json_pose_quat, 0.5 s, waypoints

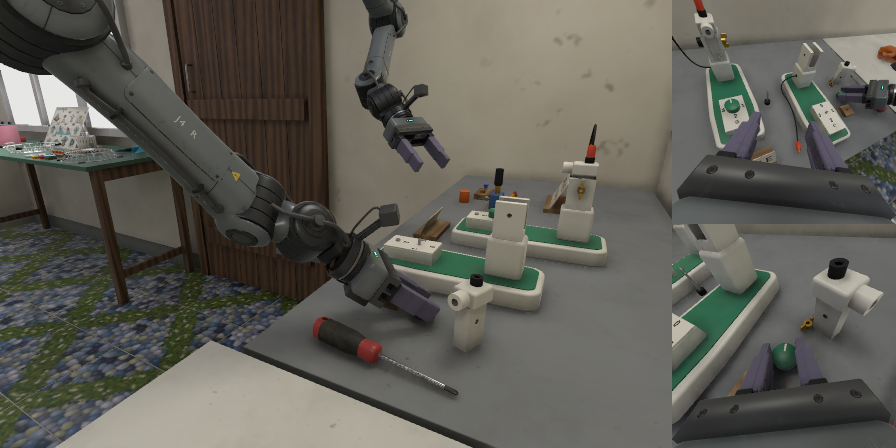R 379 -119 825, 67 46 -58, 56 -83 0, 32. L 282 199 980, 70 -42 -58, -51 -86 0, 63. Base. Camera 530 -627 1127, -48 82 -32, 87 50 -2
{"right": {"position": [0.379, -0.119, 0.825], "rotation": [0.134, -0.849, -0.263, -0.439], "gripper": 0.032}, "left": {"position": [0.282, 0.199, 0.980], "rotation": [0.124, 0.856, -0.235, 0.443], "gripper": 0.063}, "base": [0.000, 0.000, 0.000]}

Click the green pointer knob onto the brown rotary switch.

{"right": {"position": [0.364, -0.077, 0.898], "rotation": [0.113, -0.861, -0.217, -0.445], "gripper": 0.022}}
